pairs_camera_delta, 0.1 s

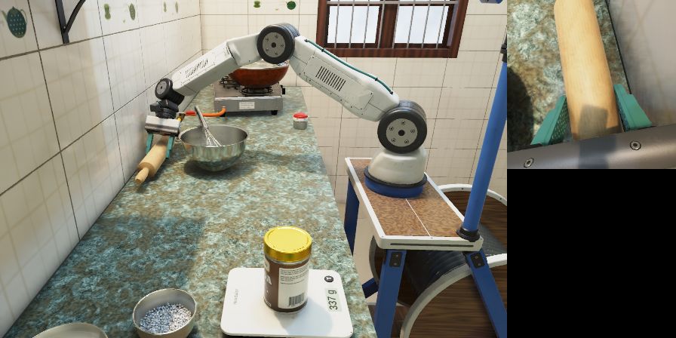R -321 -51 1309, -14 97 -21, -99 -14 -1, 55. Camera 516, 0 -92 -40

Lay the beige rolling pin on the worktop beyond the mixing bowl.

position x=-1 y=+6 z=+3 rotation rx=+0.0 ry=+0.0 rz=+0.1 grip=-10
